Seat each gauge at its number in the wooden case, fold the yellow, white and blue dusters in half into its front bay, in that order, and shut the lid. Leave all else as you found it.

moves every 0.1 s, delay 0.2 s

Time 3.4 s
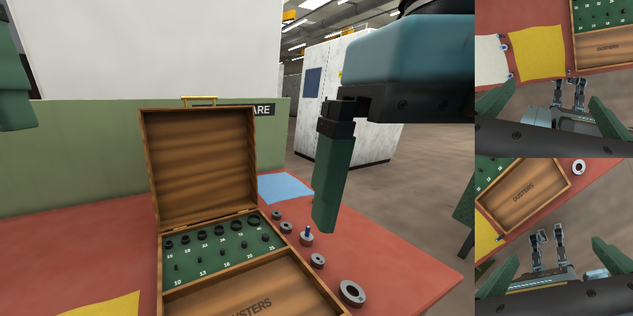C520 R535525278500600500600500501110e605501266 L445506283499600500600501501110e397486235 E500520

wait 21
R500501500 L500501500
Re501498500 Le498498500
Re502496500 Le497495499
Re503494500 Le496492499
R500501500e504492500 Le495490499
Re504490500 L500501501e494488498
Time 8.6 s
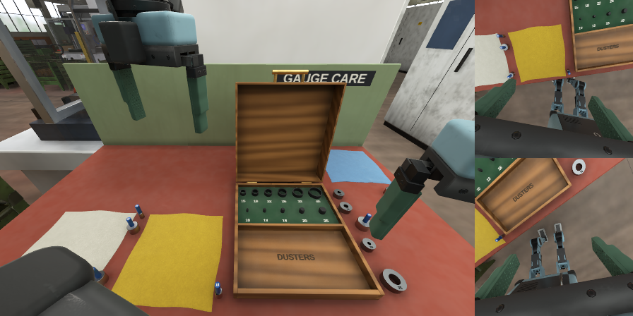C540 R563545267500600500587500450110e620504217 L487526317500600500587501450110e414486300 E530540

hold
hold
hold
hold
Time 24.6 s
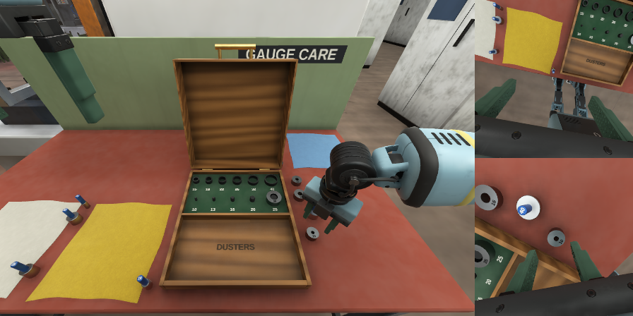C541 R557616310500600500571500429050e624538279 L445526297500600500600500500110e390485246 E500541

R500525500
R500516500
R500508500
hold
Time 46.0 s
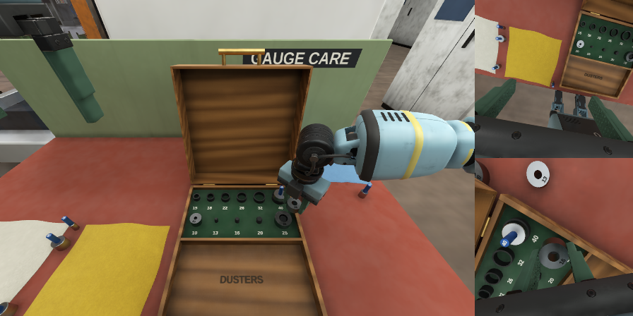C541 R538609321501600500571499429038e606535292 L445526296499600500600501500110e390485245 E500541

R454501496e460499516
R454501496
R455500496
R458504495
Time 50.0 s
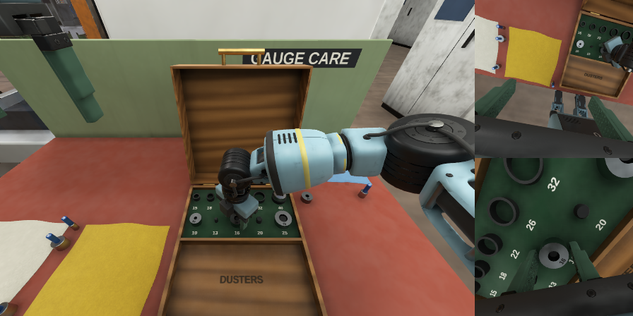C541 R502622317500600500571500429047e574543302 L445526296499600500600501500110e390485245 E500541

hold
R500492499
R501481500500501500500
R505471501
R511467501500502501500
R522475503500507502500
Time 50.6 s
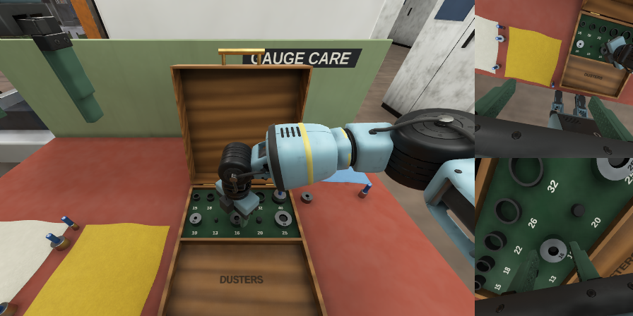C541 R503614317500600500570500429047e576539302 L445526296499600500600501500110e390485245 E500541

R533487505498512503500
R540495506498513504500
R541498506498512504503
R540499506498512503500e539499485
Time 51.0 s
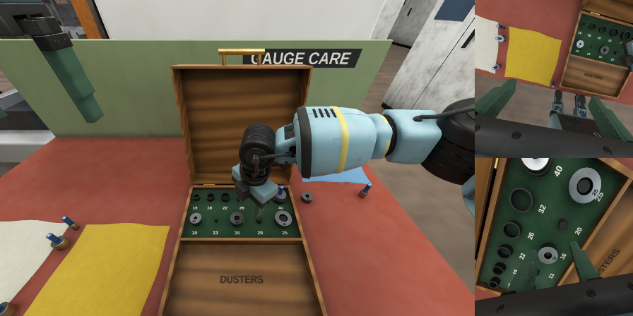C541 R516607319496600499559502419047e591536298 L445526296500600500600500500110e390485245 E500541

R540499506498513503500e537498483
R540498506498513503500
R541498507498512503500
R541498506498512503500
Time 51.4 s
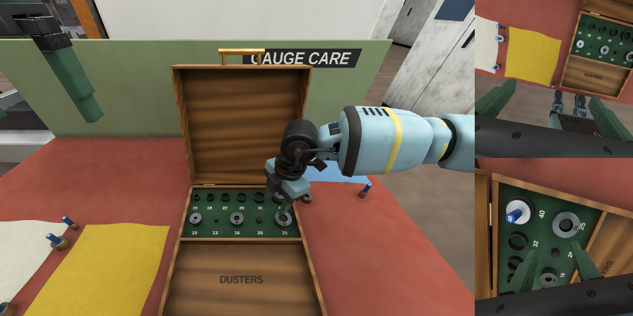C541 R534606322490599497542502409050e608536291 L445526296500600500600500500110e390485245 E500541

R540498507498512503500
R538501511498511503500
R536504516499510503500
R531508523499506501500e507503494
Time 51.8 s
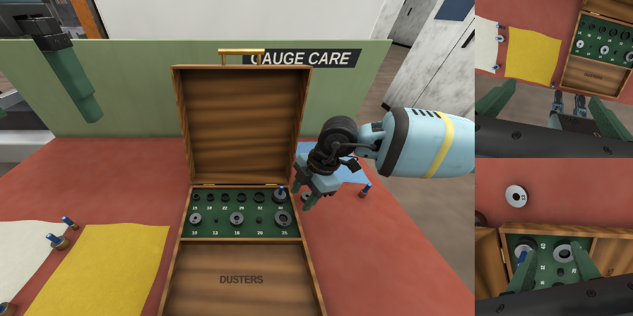C541 R551606326484599497526501403050e621539282 L445526296500600500600500500110e390485245 E500541

R524513528
R517521528
R511530523
R504533515
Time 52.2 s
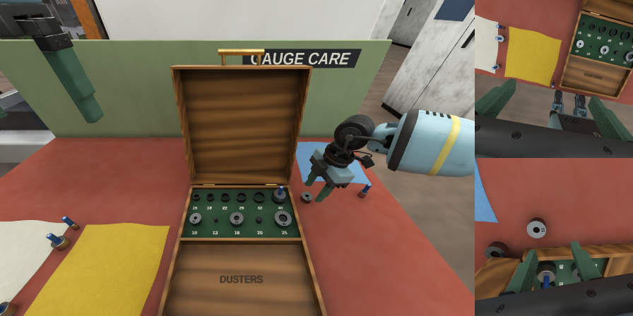C541 R562612337483598496520500402050e622542282 L445526297500600500600500500110e390485245 E500541

R499533507
R497526502
R498517501
R499508500
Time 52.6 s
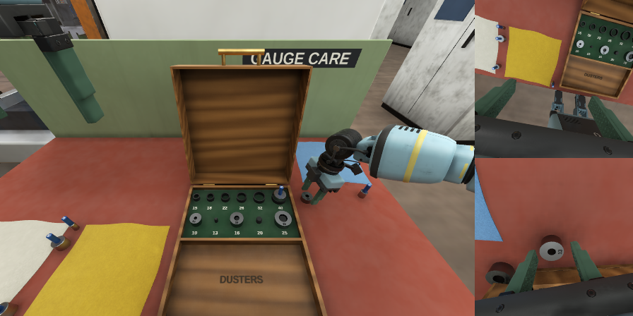C541 R563625341483598496520500402050e618549285 L445526296499600500600501500110e390485245 E500541

hold
hold
R500500500500500500460
R500500500500500500460
R500500500500500500460
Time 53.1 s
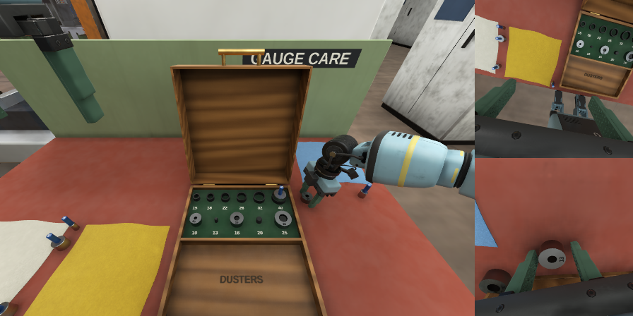C541 R563627341483598497520500402050e617550286 L445526296499600500600501500110e390485245 E500541

hold
hold
R500500500500500500462
hold
hold
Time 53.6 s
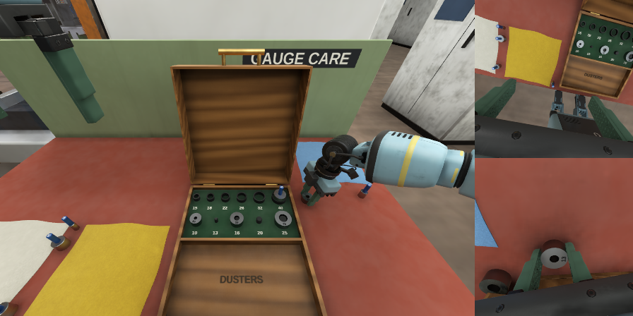C541 R563627341483599497520500402035e617550286 L445526296499600500600501500110e390485245 E500541

R500490499
R501480497
R499470491e509483493
R496467481e512481490
R491472472e514484487
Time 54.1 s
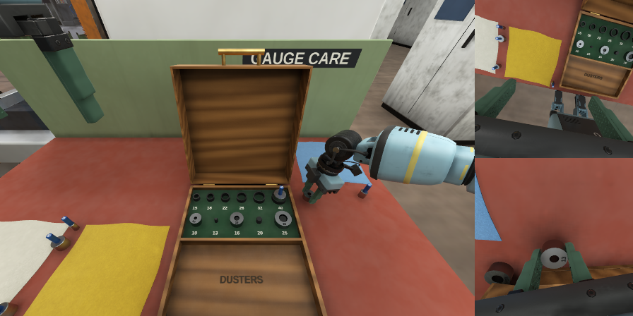C541 R562620339483598497520500402035e620546284 L445526296499600500600501500110e390485245 E500541

R486480465e512489488
R481486464e509491491
R475490468e502494498
R466494479e489495510
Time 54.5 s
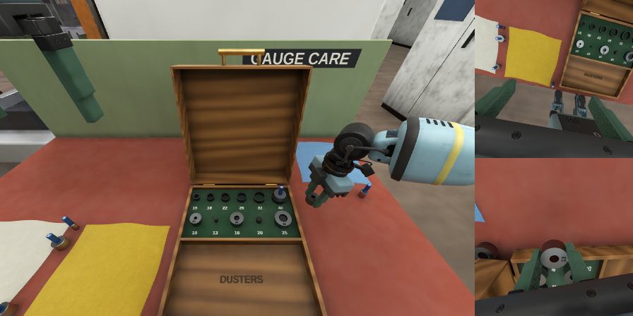C541 R557610325483599497520501402035e625540279 L445526296499600500600501500110e390485245 E500541

R458496490500500501500e478495519
R455500496
R455501499
R455500500
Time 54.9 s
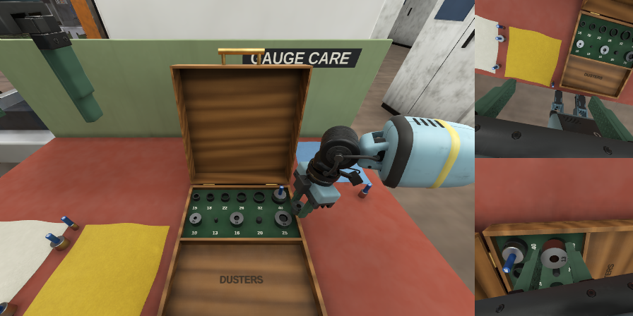C541 R543608319483599497520500402035e620538283 L445525296499600500600501500110e390485245 E500541

R455500499
R455500499e462497519
R456500499
R456500499
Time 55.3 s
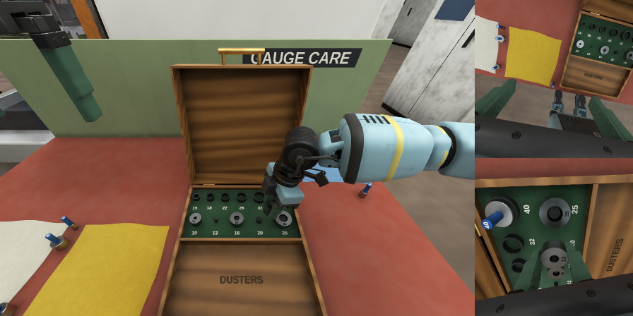C541 R520609318483598497520500402035e601538295 L445525296499600500600501500110e390485245 E500541

R456501499
R456501499
R456501499
R460504499
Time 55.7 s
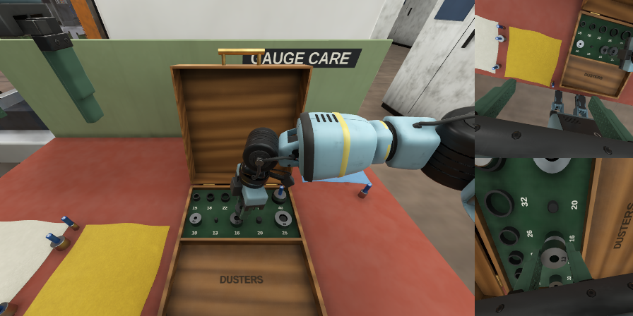C541 R501610318483599497520500402035e583539301 L445526296499600500600501500110e390485245 E500541

R467509499
R481513499
R494513500
R500508501
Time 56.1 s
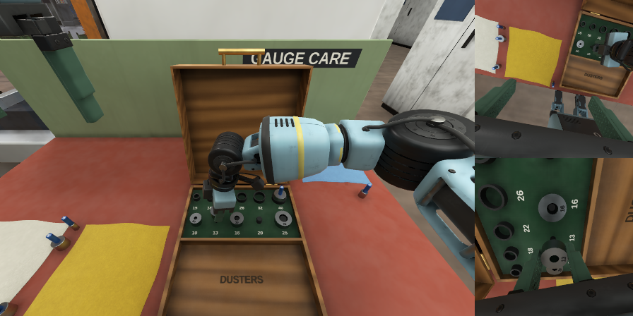C541 R487613317483599497520500402035e570543303 L445526296499600500600501500110e390485245 E500541

R501503500
hold
hold
hold
hold
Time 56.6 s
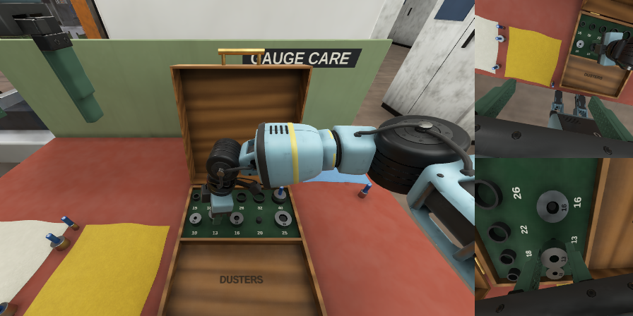C541 R487616317483598497520500402035e570544303 L445526296499600500600501500110e390485245 E500541

R500500500
R500501500e498497500
R500503500
R500504500
R500505499
R499504500
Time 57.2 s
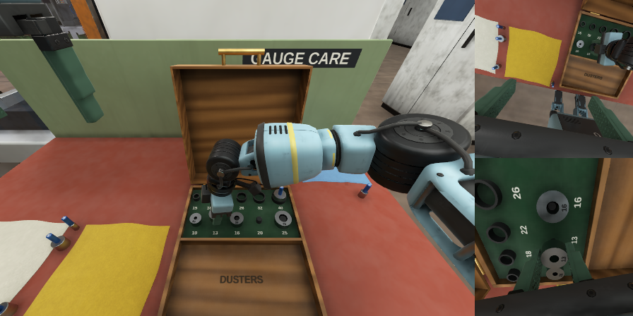C541 R487616318483598497520500402035e570544303 L445526296499600500600501500110e390485245 E500541

R499504500
R500505500
R500505500
R500505500
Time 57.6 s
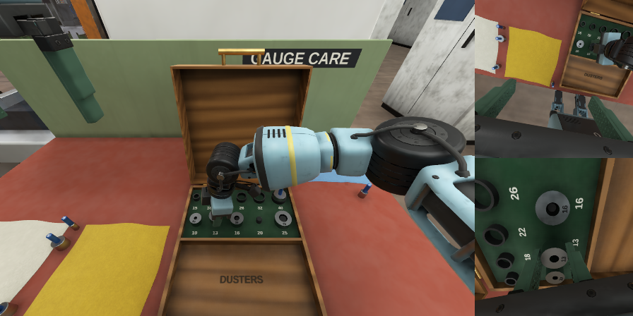C541 R487619317483598497520500402035e569545303 L445526296499600500600501500110e390485245 E500541

R500504500
R500504500
R500504500
R500505500
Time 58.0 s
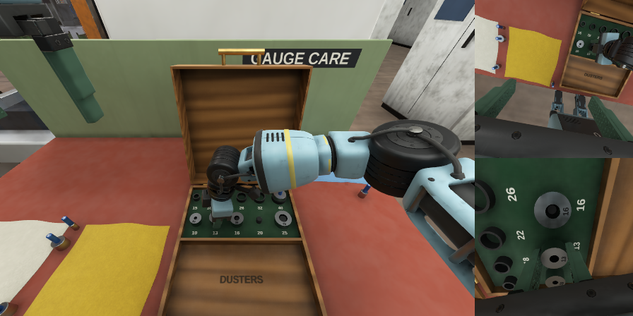C541 R487621317483598497520500402035e569546303 L445526296499600500600501500110e390485245 E500541

R501504500
R500500500
hold
hold
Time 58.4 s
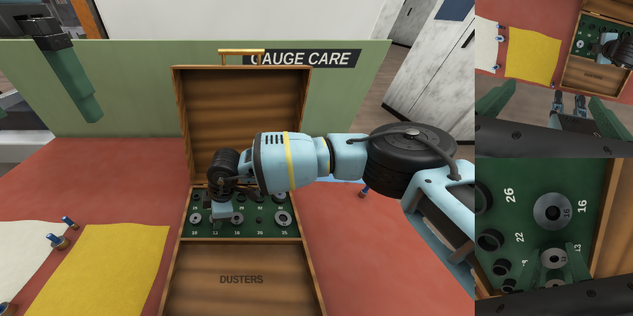C541 R487622318483598497520500402035e569547303 L445526296499600500600501500110e390485245 E500541

hold
hold
hold
R500500500500500500510
R500500500500500500509
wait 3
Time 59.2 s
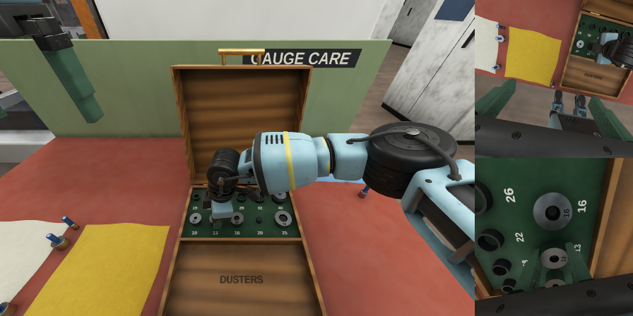C541 R487622317483598497520500402035e569547303 L445526296499600500600501500110e390485245 E500541

hold
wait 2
R502491500
R504481500
R507471500
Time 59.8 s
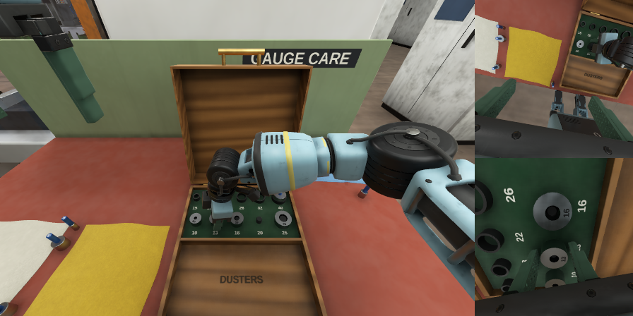C541 R487622317483598497520500402044e569546303 L445526296499600500600501500110e390485245 E500541

R511467500
R522472502499501502500
R531481504499501505503
R537490505499502506500
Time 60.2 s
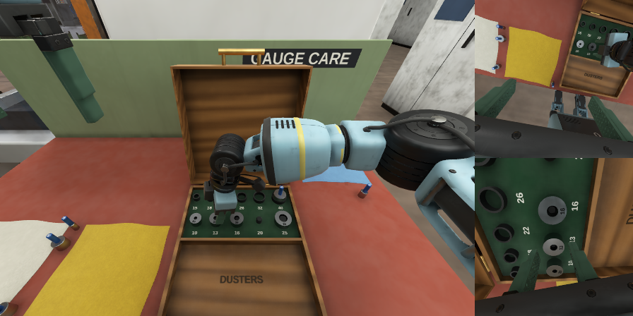C541 R491609318482598497520501402044e577539302 L445526296500600500600500500110e390485245 E500541

R539494505499502506504
R539497504498502506500
R539497505499502506500e543503483
R539497505499502506500e540502481
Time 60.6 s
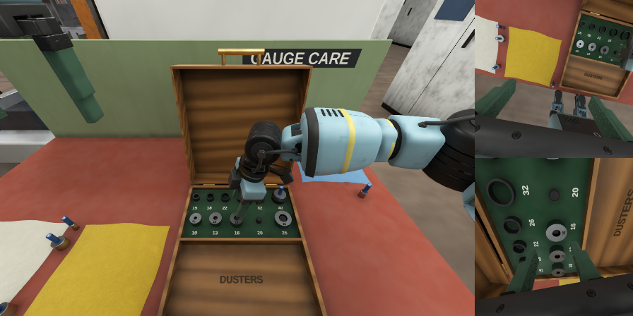C541 R507605320474596496517501402049e597541297 L445526296500600500600500500110e390485245 E500541

R539497505499502506503
R539497505499502506500
R539497505499502506500
R539497505499502506500
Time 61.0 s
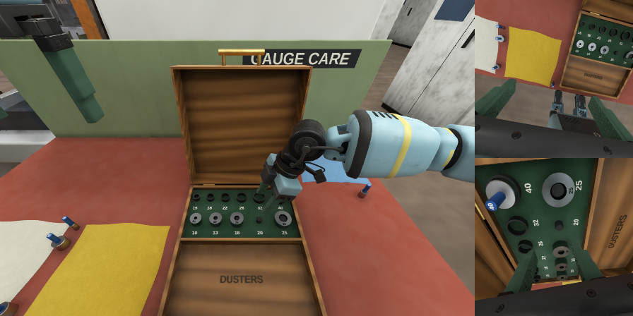C541 R524604322464593496514501401052e614543288 L445526297500600500600500500110e390485246 E500541

R539497505499502506503
R539496506499502506500
R539498508498502506500
R534501515499503507500e515505483
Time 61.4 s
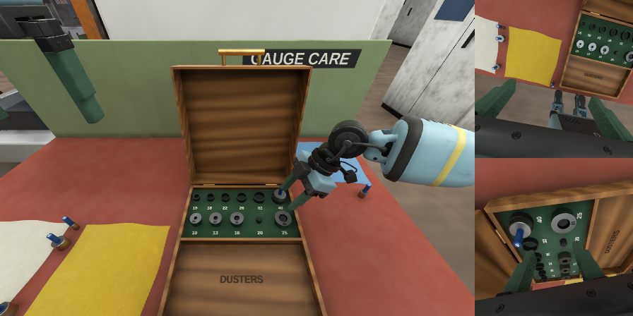C541 R542602325455589496511501401055e627546277 L445526297500600500600500500110e390485245 E500541

R528505523499503509500e507507492
R521509530499502510500e499511501
R516511534500502510500
R514511536500503509500
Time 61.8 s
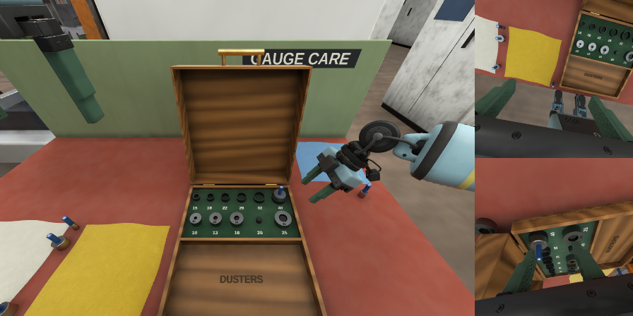C541 R556603333444583496507500400055e631549273 L445526296499600500600501500110e390485245 E500541

R514512536499503510500
R513512536500503510500
R512513536500503510500
R506517534500502508500
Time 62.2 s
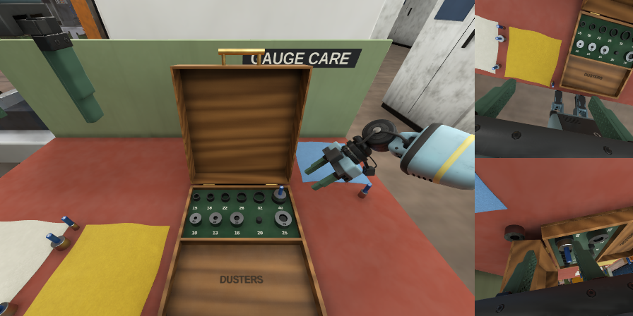C541 R562607348432573498503500400055e624557279 L445526296499600500600501500110e390485245 E500541

R499522530500502507500
R489525522
R483525515
R485518509
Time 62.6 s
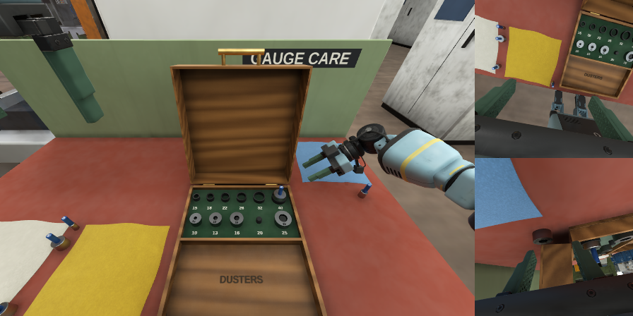C541 R563615362423564499500500400055e610565288 L445526296499600500600501500110e390485245 E500541

R491512505
R496506503
R498503502
hold
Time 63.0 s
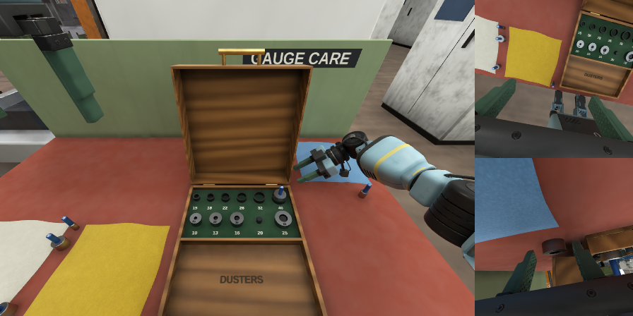C541 R557622366423564500500500400055e603568291 L445526296499600500600501500110e390485245 E500541

hold
hold
R499500500
hold
R497501500
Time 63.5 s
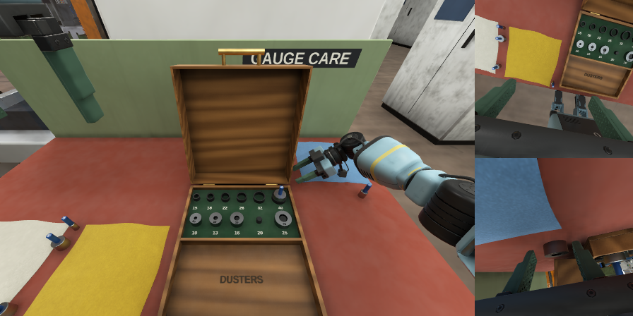C541 R557623366424564500500500400055e602568291 L445526296499600500600501500110e390485245 E500541

R496502500
R495502500
R495502500
R495502500
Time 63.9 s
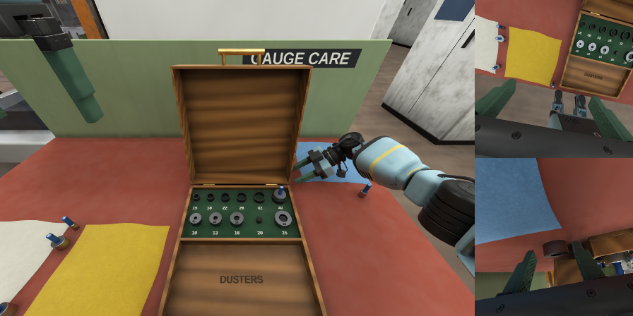C541 R556623366424564500500500400055e602569292 L445526296499600500600501500110e390485245 E500541

R496502500
R496502500
R495502500
R495502500
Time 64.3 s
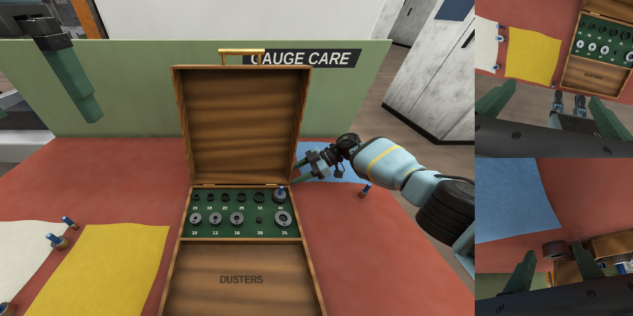C541 R554624366424564500500500400055e601569292 L445526296499600500600501500110e390485245 E500541

R495502500
R496501500
R495501500
R495501500
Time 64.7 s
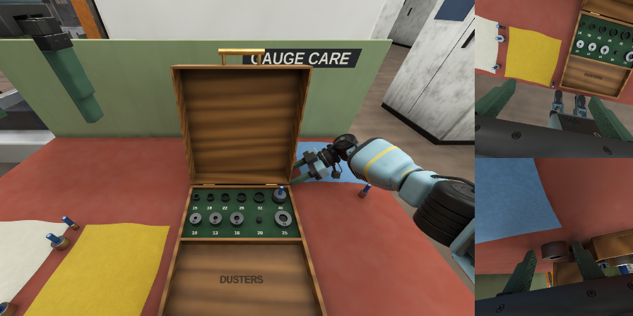C541 R551625366424564500500500400055e601570292 L445526296499600500600501500110e390485245 E500541

R495501500
R495501500
R495501500
R496500500
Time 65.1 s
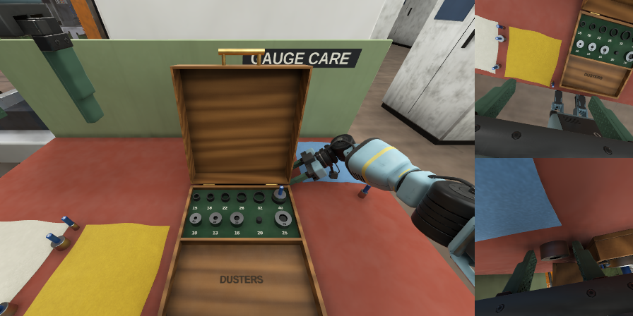C541 R549625366424565500500500400055e600570292 L445526296499600500600501500110e390485245 E500541

R498500500
R499500500
hold
hold
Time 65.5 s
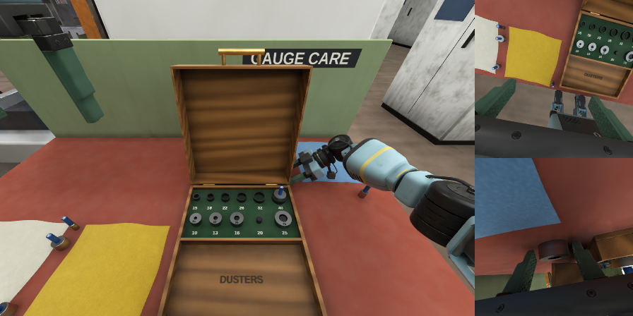C541 R548625366424565500500500400055e600570292 L445526296499600500600501500110e390485245 E500541

hold
R500500500500500500460
R500500500500500500460
R500500500500500500460
R500500500500500500490
R500500500500500500490
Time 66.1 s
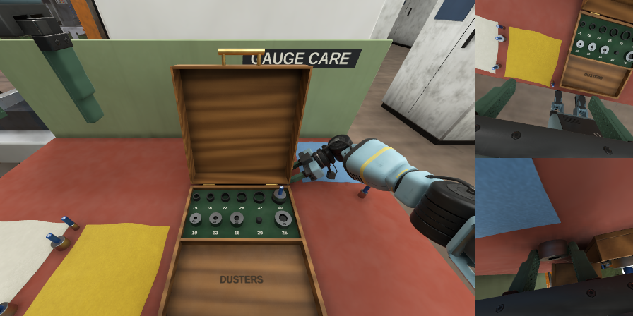C541 R548625366424565500500500400043e600570292 L445526296499600500600501500110e390485245 E500541

R500500500500500500490
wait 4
R502500500
R505500500
R509499500
R512499500
R512499500
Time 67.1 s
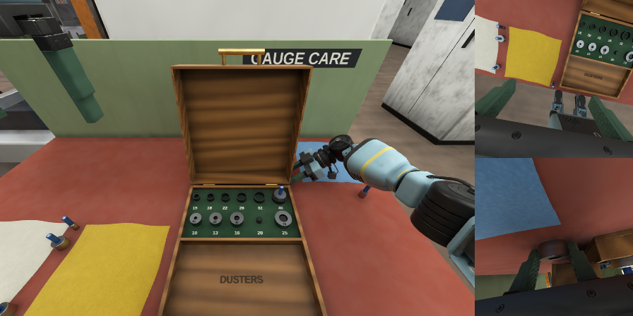C541 R550625366424565500500500400043e600570292 L445526296499600500600501500110e390485245 E500541

R510498500
R507498500
R506497500
R508492498
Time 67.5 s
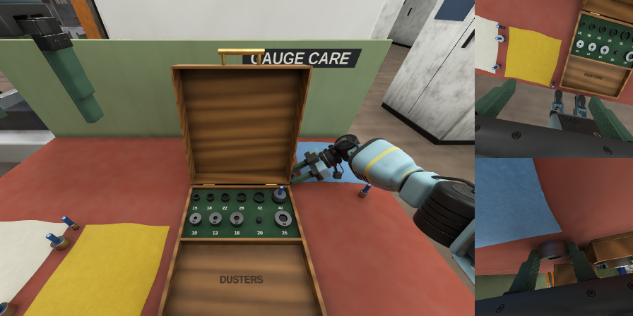C541 R554625366424565500500500400043e601570292 L445526296499600500600501500110e390485245 E500541

R510485496
R510481488500501501500e530487486
R509479479500503501500
R507481471500504500500
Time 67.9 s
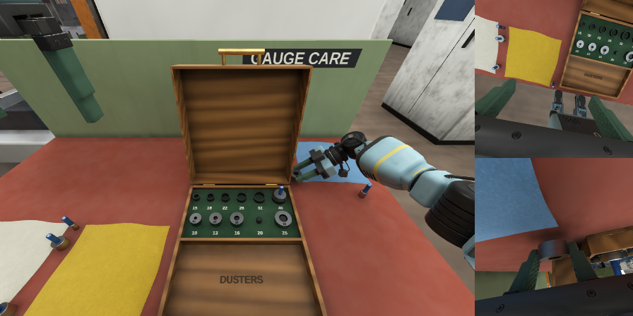C541 R558620364424564501499500400043e609566288 L445526296500600500600500500110e390485245 E500541

R502484465500504500500
R499485462500505501500
R498485461500505501500
R498485460500505501500
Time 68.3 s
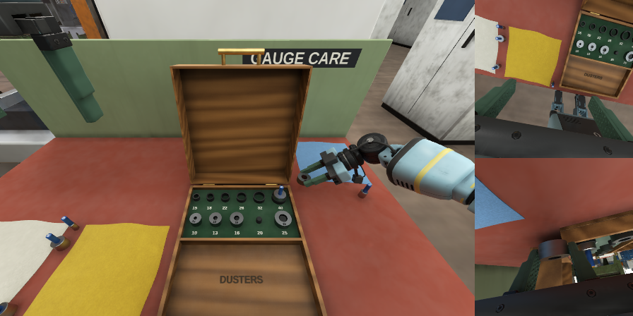C541 R560612349424565506492500400043e627561275 L445526296500600500600500500110e390485245 E500541

R498486460500504501500
R492488462500504500500
R481490466499503500500
R471494474499502500500e503492496
